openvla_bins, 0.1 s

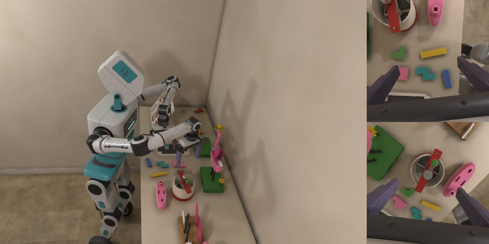R 25 221 1553, -11 82 57, -79 27 -55, 128. L -128 164 1709, -4 92 40, -95 9 -30, 128. Base. Camera 1343, 11 -81 -57

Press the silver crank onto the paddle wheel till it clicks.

done
